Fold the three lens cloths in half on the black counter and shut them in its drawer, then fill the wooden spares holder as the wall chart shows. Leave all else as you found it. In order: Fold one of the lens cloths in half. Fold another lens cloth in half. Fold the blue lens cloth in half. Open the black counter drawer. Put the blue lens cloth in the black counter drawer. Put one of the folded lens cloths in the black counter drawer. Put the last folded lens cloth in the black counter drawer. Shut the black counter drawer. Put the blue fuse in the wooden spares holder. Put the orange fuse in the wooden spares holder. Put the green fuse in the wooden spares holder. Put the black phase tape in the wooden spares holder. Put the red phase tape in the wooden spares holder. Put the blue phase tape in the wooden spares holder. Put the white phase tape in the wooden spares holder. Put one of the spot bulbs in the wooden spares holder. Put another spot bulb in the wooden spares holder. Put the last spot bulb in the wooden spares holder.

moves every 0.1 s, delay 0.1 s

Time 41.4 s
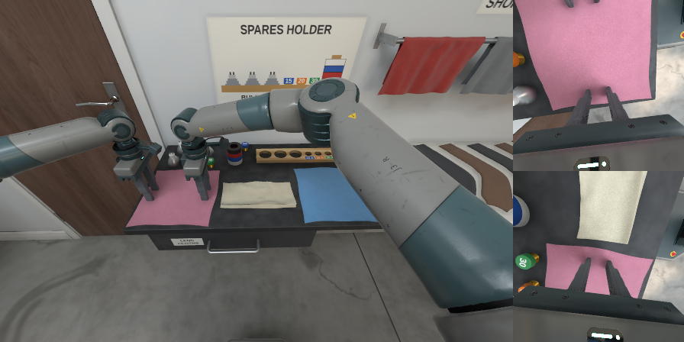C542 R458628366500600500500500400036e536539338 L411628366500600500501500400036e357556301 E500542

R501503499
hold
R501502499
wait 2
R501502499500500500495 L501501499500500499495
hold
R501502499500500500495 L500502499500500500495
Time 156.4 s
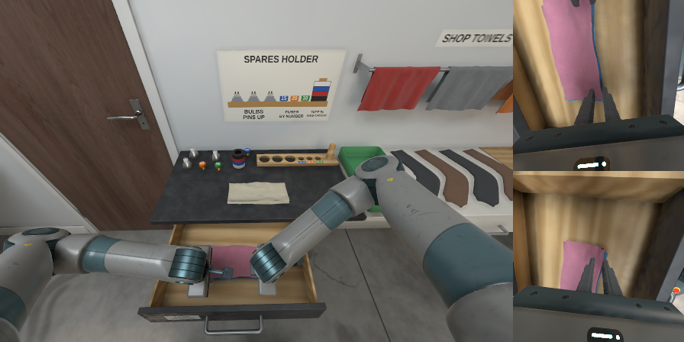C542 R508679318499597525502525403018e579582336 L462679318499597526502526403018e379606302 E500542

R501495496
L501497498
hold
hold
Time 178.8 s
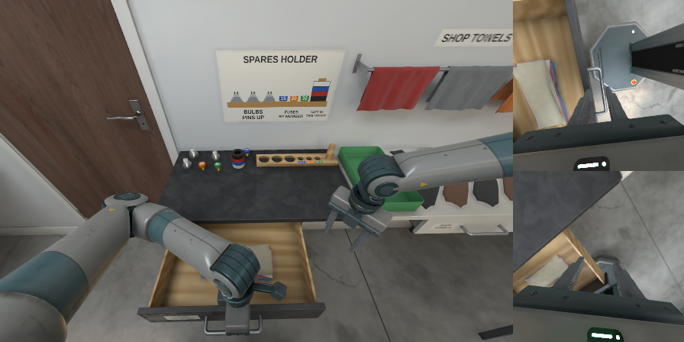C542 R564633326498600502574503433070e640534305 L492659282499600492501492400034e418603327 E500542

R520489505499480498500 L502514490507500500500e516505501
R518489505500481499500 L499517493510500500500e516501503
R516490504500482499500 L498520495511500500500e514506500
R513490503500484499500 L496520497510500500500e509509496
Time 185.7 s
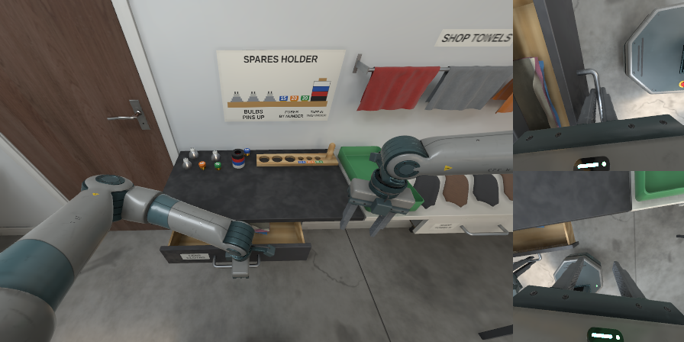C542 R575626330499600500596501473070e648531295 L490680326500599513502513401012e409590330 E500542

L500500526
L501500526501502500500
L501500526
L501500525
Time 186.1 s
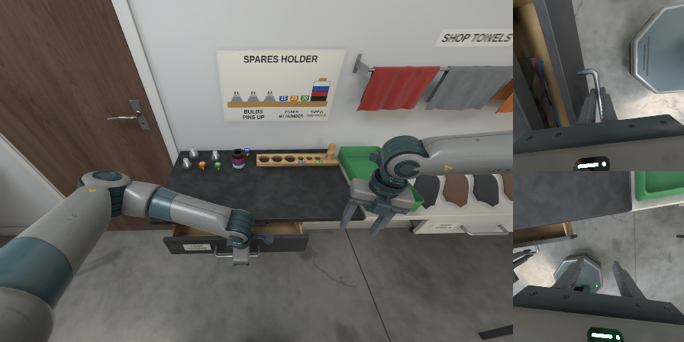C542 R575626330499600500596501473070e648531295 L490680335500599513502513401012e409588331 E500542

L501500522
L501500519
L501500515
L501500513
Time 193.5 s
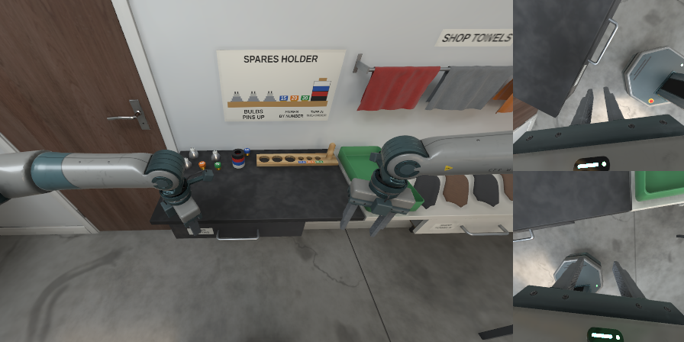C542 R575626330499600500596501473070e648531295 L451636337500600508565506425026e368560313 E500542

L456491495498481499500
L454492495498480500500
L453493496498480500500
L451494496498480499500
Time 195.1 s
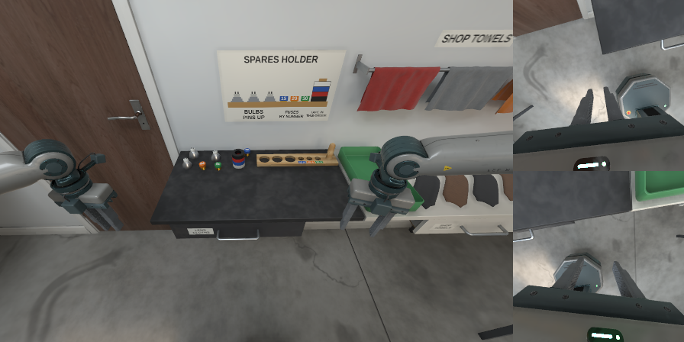C542 R575626330499600500596501473070e648531295 L392630335501600501600499494026e339554267 E500542

hold
hold
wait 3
L502498500
hold
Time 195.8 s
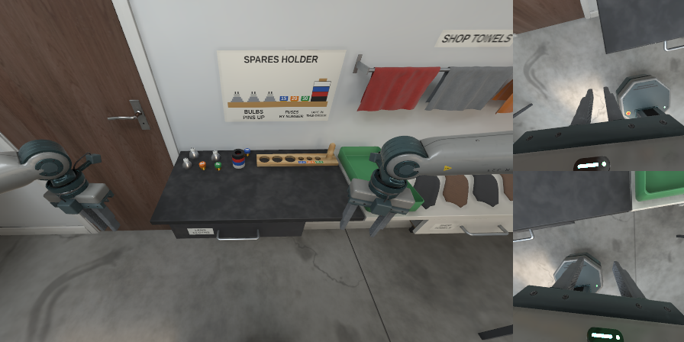C542 R575626330499600500596501473070e648531295 L390630335501600501600499496026e339554266 E500542

hold
hold
hold
B502500500
B509501500
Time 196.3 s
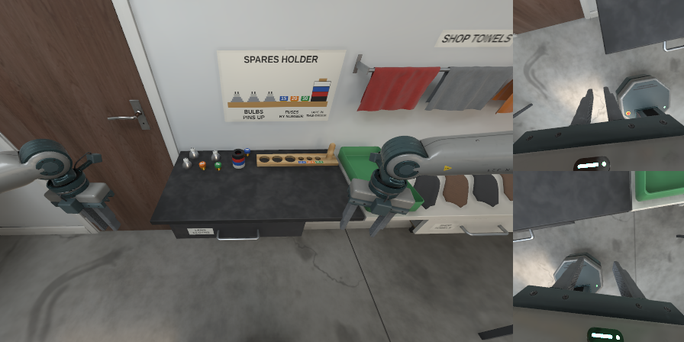C542 R575626330499600500596501473070e648531295 L391630335501600501600499496026e339554266 E500542

B518503500
B527505500
B535506500
B543507501
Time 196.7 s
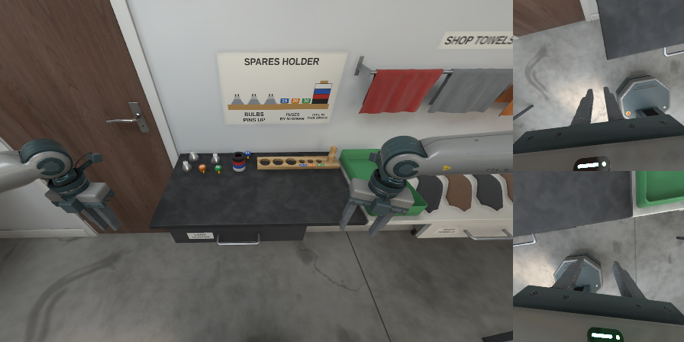C542 R575626331499600500596501473070e648531296 L390630336501600501600499496026e339554268 E500542

B549508501
B553509501
B556510500
B557510500
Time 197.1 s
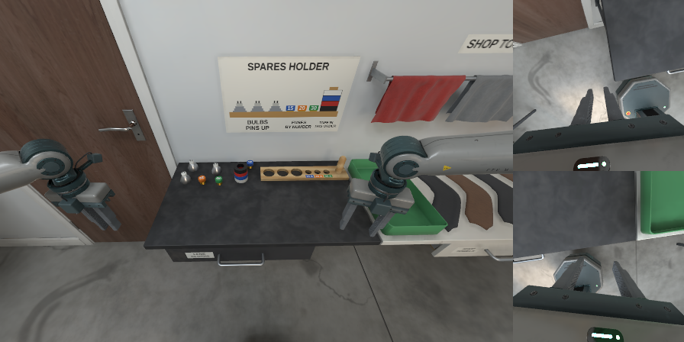C542 R575626330499600500596501473070e648531295 L391630335501600501600499496026e339554267 E500542

B557510501
B556509501
B553509501
B548508501
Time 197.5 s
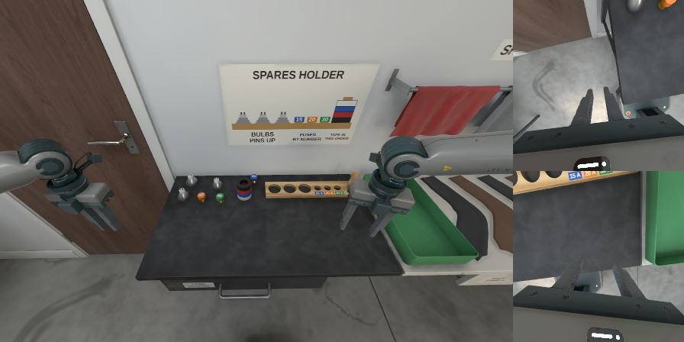C542 R575626330499600500596501473070e648531295 L391630335501600501600499496026e339554266 E500542

B542507500
B535506500
B527505500
B518503500
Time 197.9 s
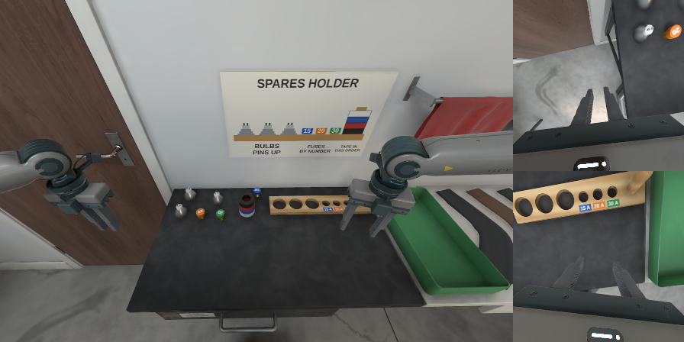C542 R575626329499600500596501473070e648531294 L391630334501600501600499496026e339554265 E500542

B509501500
hold
hold
hold
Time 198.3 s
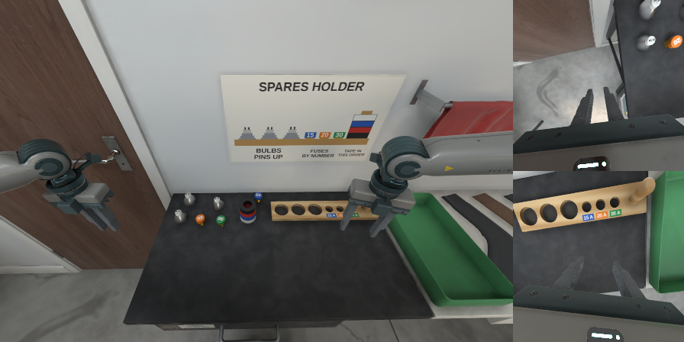C542 R575626329499600500596501473070e648531294 L391630334501600501600499496026e339554265 E500542

hold
hold
E495508
E488524
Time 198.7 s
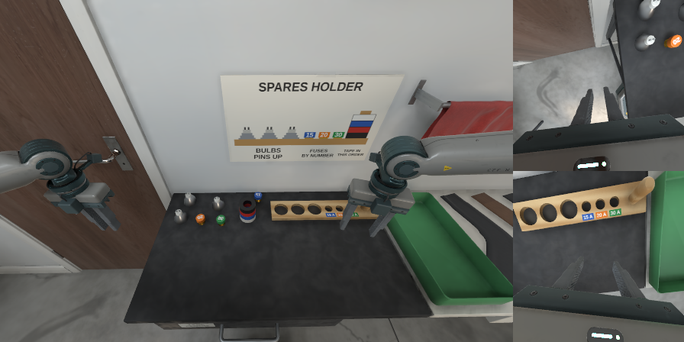C542 R575626330499600500596501473070e648531295 L391630335501600501600499496026e339554266 E500542

E482535
E485530
hold
hold
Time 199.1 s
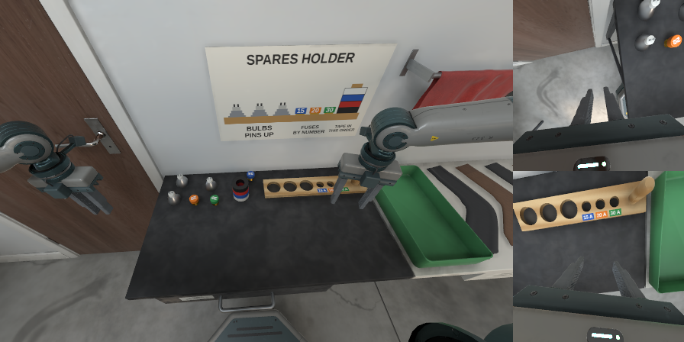C549 R569624336499600500598501478070e644529305 L385628330501600501600499501026e337552259 E497548

hold
hold
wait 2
R498499500500500500480
R494499502501499500500
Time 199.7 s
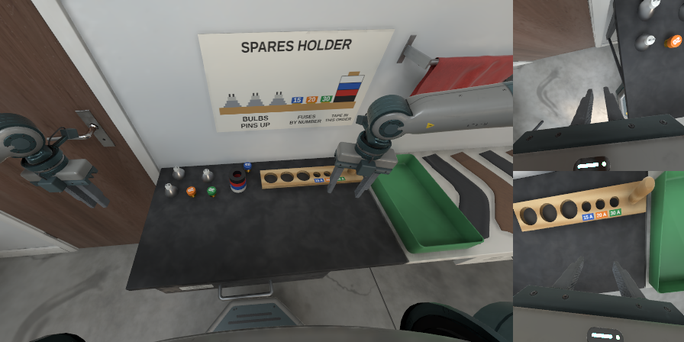C550 R568624337499600500598501479070e643528307 L384628329501600501600499503026e337552257 E496550

R487499505502498500500
R480499508503497500500
R471499513504496500500
R464499516505495500500
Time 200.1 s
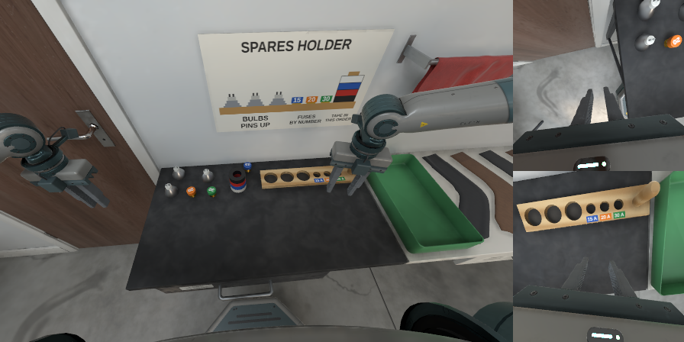C550 R564624339499600501598501481050e640528311 L384628329501600501600499503026e337552257 E496550

R459500519506494500500e461493534
R456499521507493500500
R455499522507493500500
R455499522507493500500
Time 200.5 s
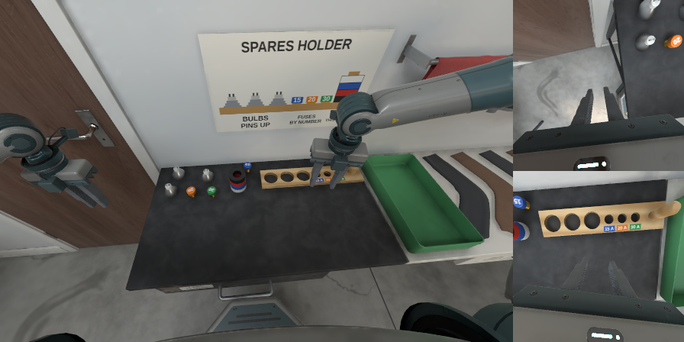C550 R551624345500600508599501488050e628525321 L384628329501600501600499503026e337552257 E496550

R455499523506493500500
R455499524507493500500e456496526
R456499525507493500500
R457499524507493500500
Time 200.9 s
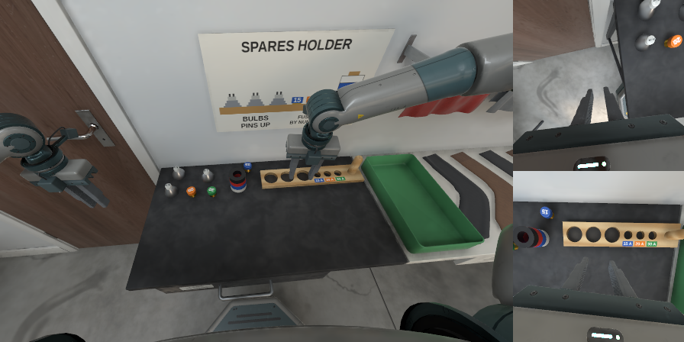C550 R536624353500599515600501496050e614524331 L384628329501600501600499503026e337552257 E496550

R457499524507493500500
R457499525507493500500
R456499526506495500500
R455500526504496500500
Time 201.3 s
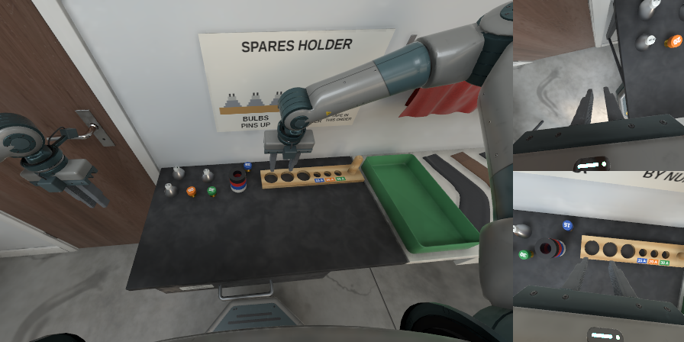C550 R521624362499597522600500504050e599524338 L384628329501600501600499503026e337552257 E496550

R453503527e452506515
R452506528
R455510528
R462514525
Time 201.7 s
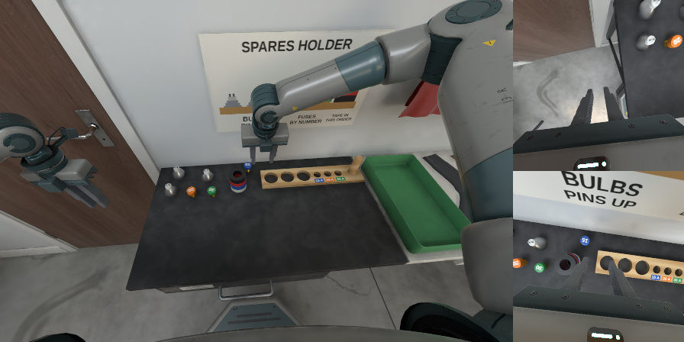C550 R505625372499597525600499508050e583526343 L384628329501600501600499503026e337552257 E496550

R475519522
R487523517
R496527512
R500527508
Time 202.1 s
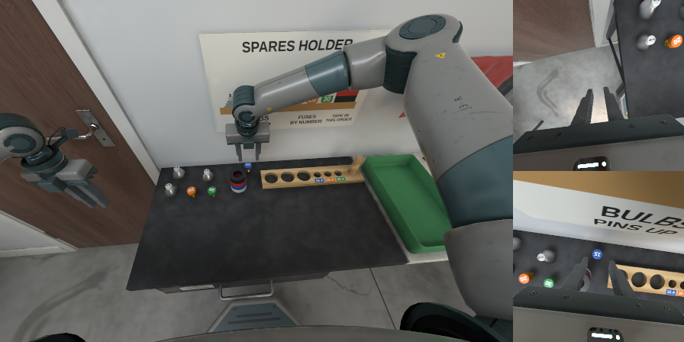C550 R495631380499597525600499508050e573532346 L384628329501600501600499503026e337552257 E496550

R501523505
R500516503
R500508501
hold
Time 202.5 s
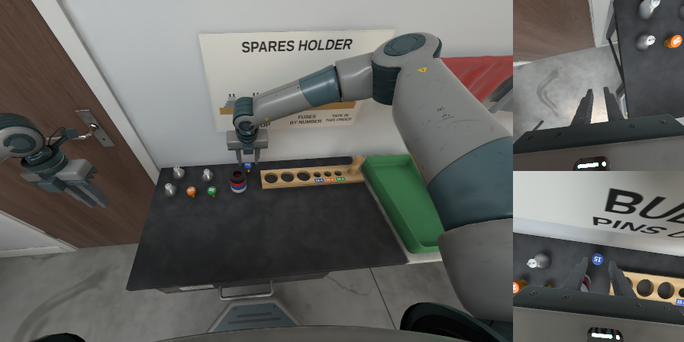C550 R494639382498597525600500508050e571538347 L384628329501600501600499503026e337552257 E496550

hold
hold
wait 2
R502499499
R503499499
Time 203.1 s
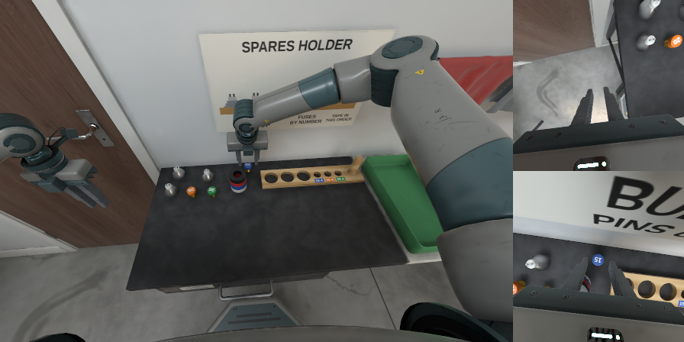C550 R494640382498597525600500508050e571539347 L384628329501600501600499503026e337552257 E496550

hold
hold
hold
R501501500
R501503500
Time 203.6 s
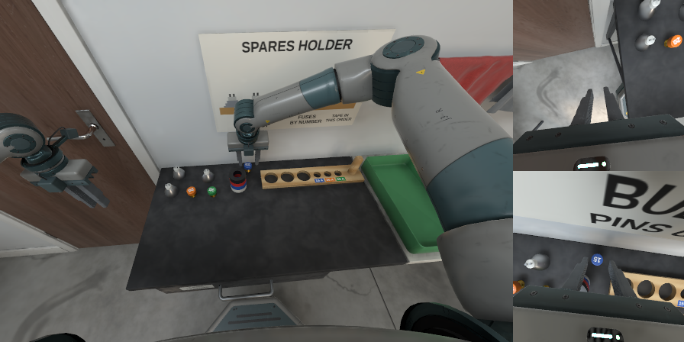C550 R494640382498597525600500508050e571539347 L384628329501600501600499503026e337552257 E496550

R500506501
R500508502
R500509503
R500509503
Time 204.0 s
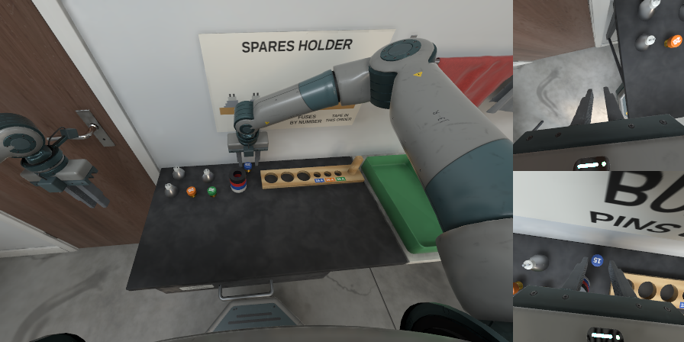C550 R494642383498597525600500508050e571540348 L384628329501600501600499503026e337552257 E496550

R499509502
R499509502
R500508502
R500506502
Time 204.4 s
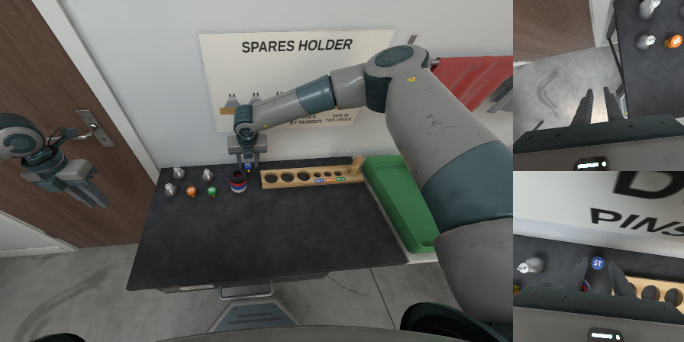C550 R494646384498597525600500508050e569543348 L384628329501600501600499503026e337552257 E496550

hold
hold
hold
R501499499501500500496
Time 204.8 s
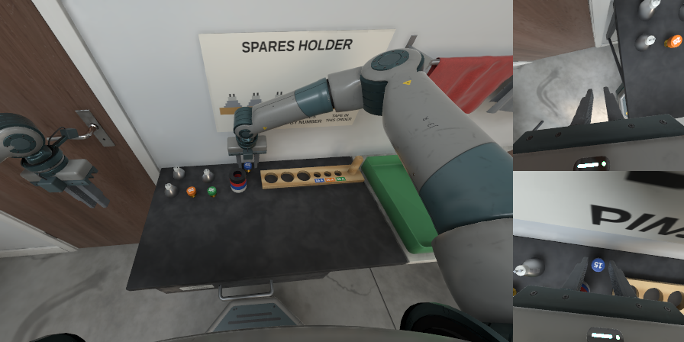C550 R494648385498597525600500508050e569544348 L384628329501600501600499503026e337552257 E496550

hold
R501499499501500500496
R501499499500500500496
R501499499500500501496
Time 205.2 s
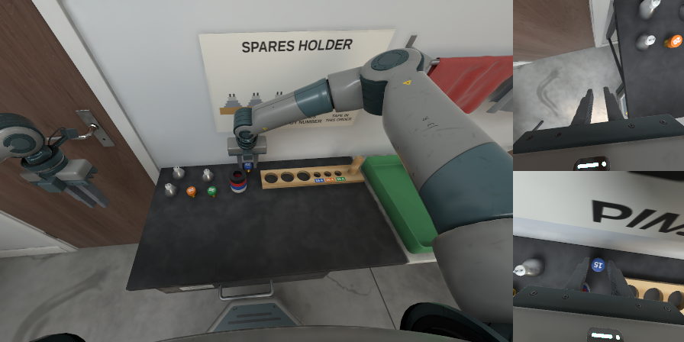C550 R494648385498596526600500508042e569544348 L384628329501600501600499503026e337552257 E496550

R501499499500500501496
R501499499500500500496
R501499499500500500496
R501499499500500500496
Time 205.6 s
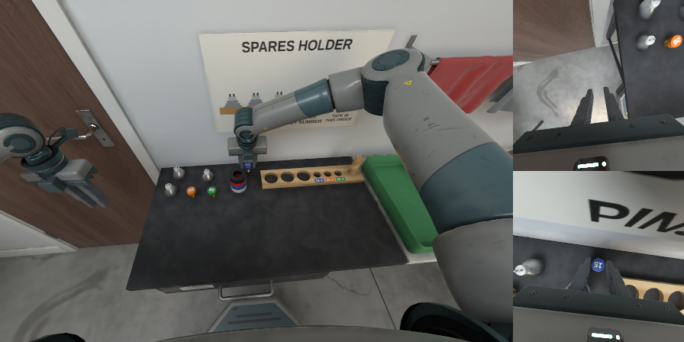C550 R494648385498597526600500508034e569544348 L384628329501600501600499503026e337552257 E496550

R501499499500500500496
R501499499500500500496
hold
R501499499500500500496
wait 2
R502495499
R502491499e498494500
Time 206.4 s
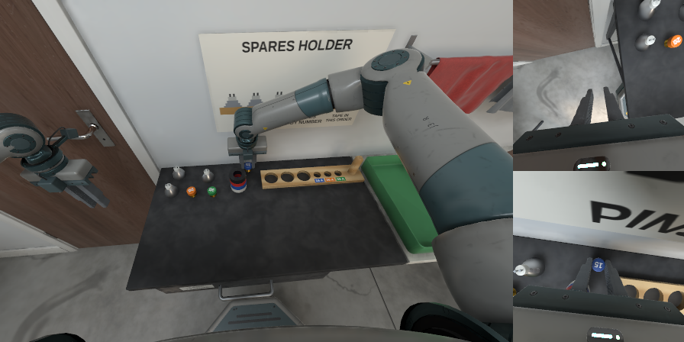C550 R494648385498597526600500508030e569544348 L384628329501600501600499503026e337552257 E496550

R504483499e503488499
R507478498e505486499
R513478497e512486498
R520481497e518487497
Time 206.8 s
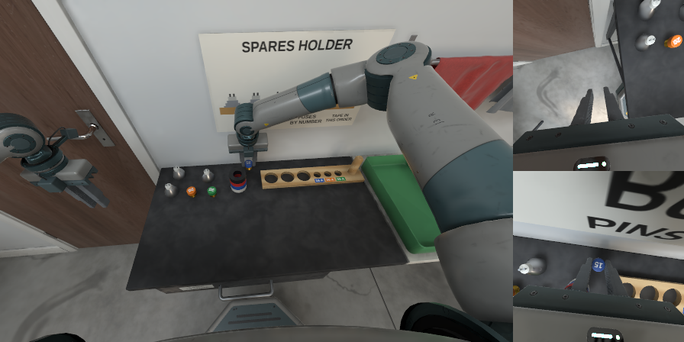C550 R495643384498597526600500508030e570541348 L384628329501600501600499503026e337552257 E496550

R530486497e528488495
R539489497 L501498499
R546491497
R549493496
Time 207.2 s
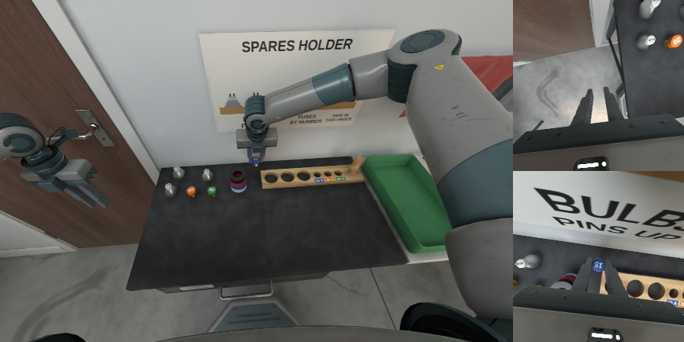C550 R503638384498596526600500508030e579536346 L384628329501600501600499503026e337552257 E496550

R549495496
R547497497
R545499497
R544500497
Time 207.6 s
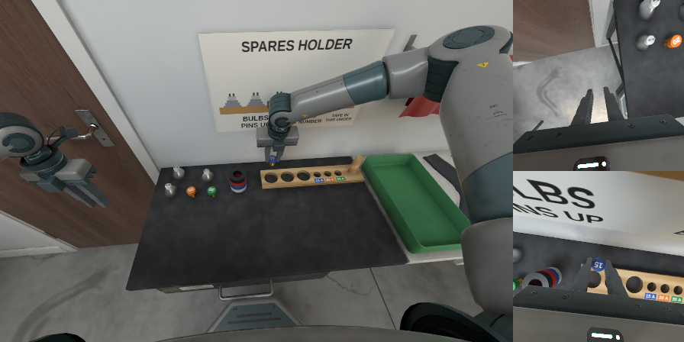C550 R519636383498597526600500508030e594534342 L384627329501600501600499503026e337552257 E496550

R544500496e534498486
R544500497e533497485
R544501497
R544502497
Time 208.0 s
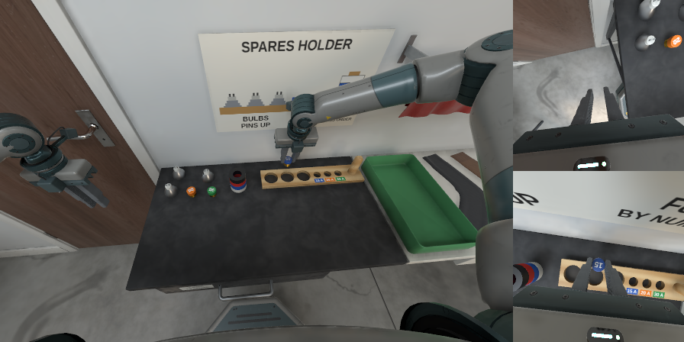C550 R534637382498597526600500508030e607533337 L384628329501600501600499503026e337552257 E496550

R543503497
R542504497
R538504497
R532504497
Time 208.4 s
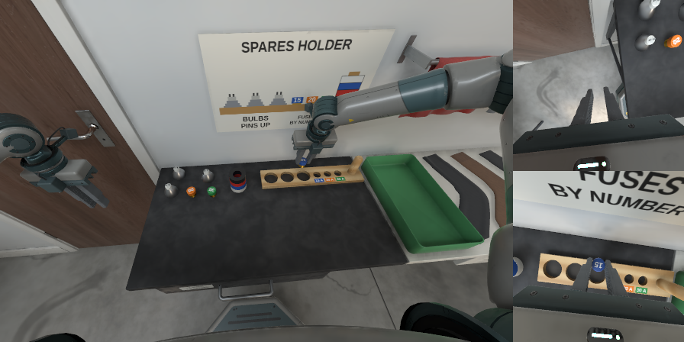C550 R548638381498597526600500508030e618534331 L384628329501600501600499503026e337552257 E496550

R523503497
R516502498
hold
hold
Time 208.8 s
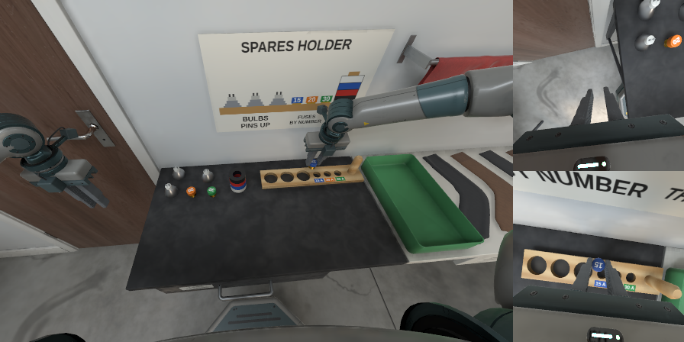C550 R557639381498597526600500508030e625535326 L384628329501600501600499503026e337552257 E496550

hold
R501499499
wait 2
R503499496
R504500492e504498497
R506500489e505498496
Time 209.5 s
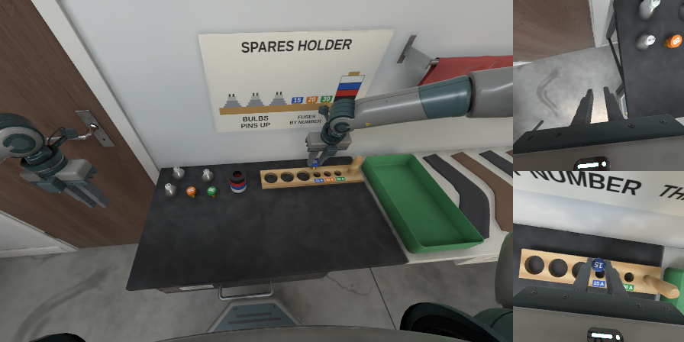C550 R558639381498597526600500508030e626536326 L384628329501600501600499503026e337552257 E496550

R507501487
R507502487
R506503487e509509494
R505505489e508513495
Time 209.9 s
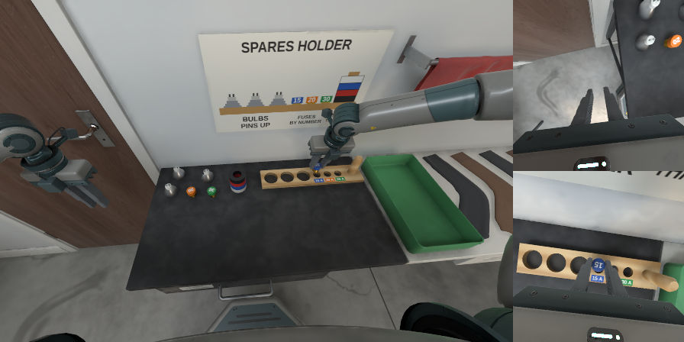C550 R560640377498597526600500508030e628535324 L384628329501600501600499503026e337552257 E496550

R504506492e507515496
Re504511498
hold
R501500498
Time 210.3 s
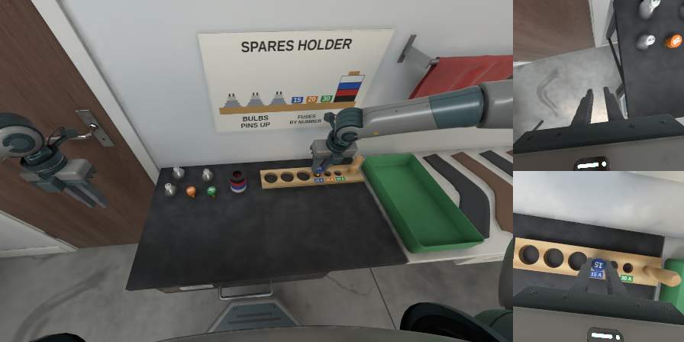C550 R561641374498597526600500508030e631539322 L384627329501600501600499503026e337552257 E496550

hold
hold
R500499499
hold
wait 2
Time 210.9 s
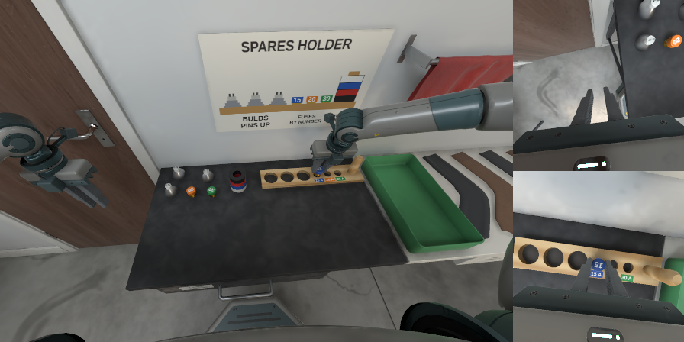C550 R561642374498597526600500508030e631540322 L384627329501600501600499503026e337552257 E496550

R500499499
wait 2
R500500499
R500501499
R500503500
R501503500
R501503499
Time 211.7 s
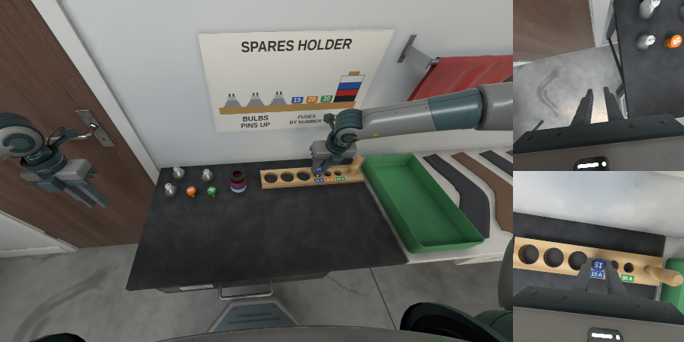C550 R561642374498597526600500508030e631540322 L384627329501600501600499503026e337552257 E496550

R501503499
R501504499
R501504499
R500504499
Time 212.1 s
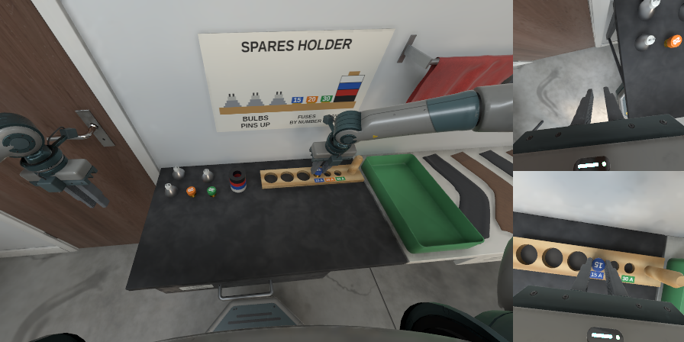C550 R561644374498597526600500508030e631541322 L384627329501600501600499503026e337552257 E496550

R500503499
R500503499
R501503499
R501503499
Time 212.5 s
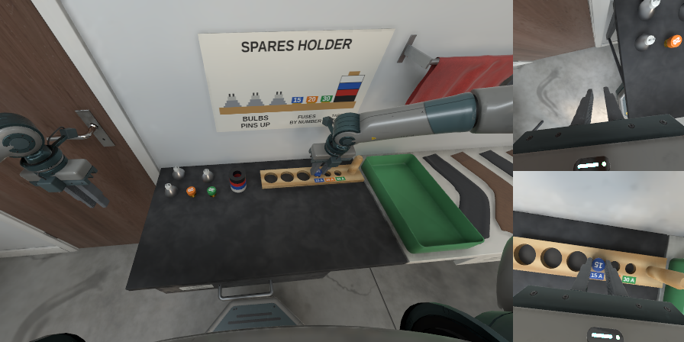C550 R561645374498597526600500508030e630542323 L384627329501600501600499503026e337552257 E496550

R501503499
R501499499
hold
hold
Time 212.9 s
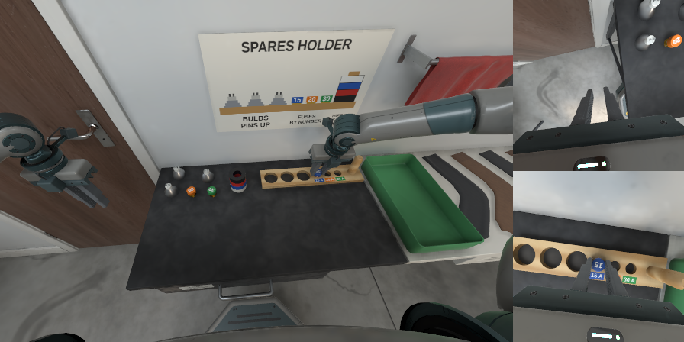C550 R561646374498597526600500508030e631542323 L384627329501600501600499503026e337552257 E496550

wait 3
R501500499
R501501499
hold
hold
R501501499500500500510
R501501499500500500509
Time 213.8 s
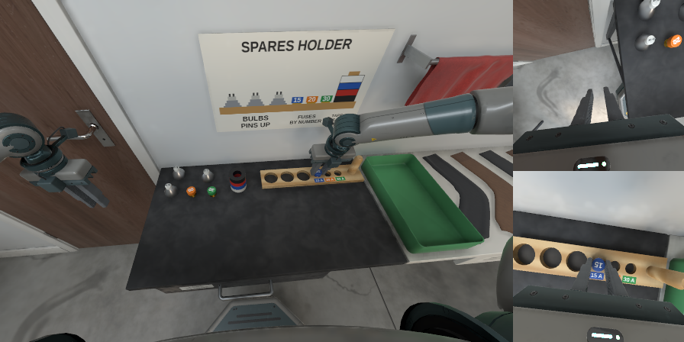C550 R561646374498597526600500508030e631542323 L384627329501600501600499503026e337552257 E496550

hold
hold
R500499499
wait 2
R501497499
R501494499
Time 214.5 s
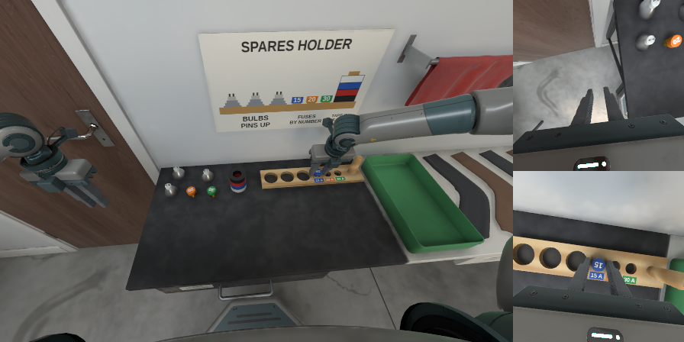C550 R561646374498597526600500508039e631542323 L384627329501600501600499503026e337552257 E496550

R501489498
R500484497
R500480496500501500500
R500480494500502501500
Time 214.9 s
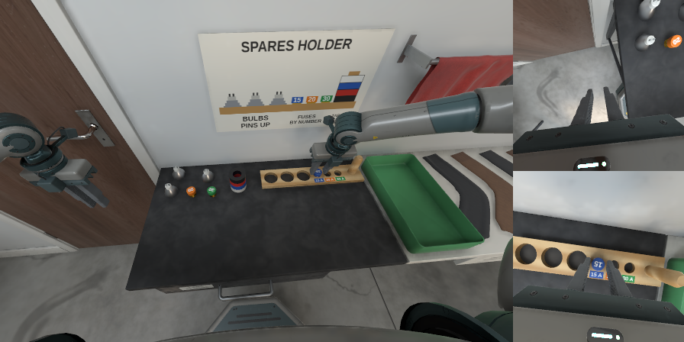C550 R561643374498597526600500508039e631541322 L384627329501600501600499503026e337552257 E496550

R500485495
R501492497
hold
hold
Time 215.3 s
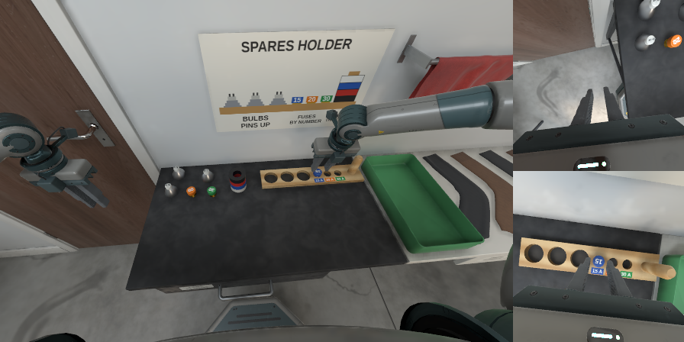C550 R561638373498596526600501506039e633538320 L384627329501600501600499503026e337552257 E496550

hold
R497493494498505500511
R491487489497511501500
R482482484495515502500
R474482481495517503500e483490513
